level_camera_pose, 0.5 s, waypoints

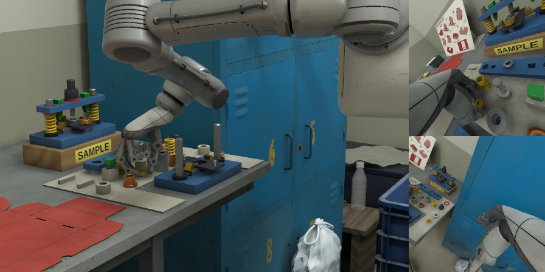R 209 154 1771, 7 99 -14, -84 14 52, 104, tips 9 -10 133, 25 112 135, 7 113 135, -11 113 131. L -146 447 1463, 0 100 0, 96 0 29, 18, tips 16 -33 134, 26 -67 135, 7 -67 135, -11 -43 68. Camera 466, 0 25 97, 100 1 0
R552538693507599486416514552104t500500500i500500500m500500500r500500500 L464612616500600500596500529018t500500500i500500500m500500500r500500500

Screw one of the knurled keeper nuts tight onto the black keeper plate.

L475599618500600500599500514003t501490498i499505498m500506498r500499494
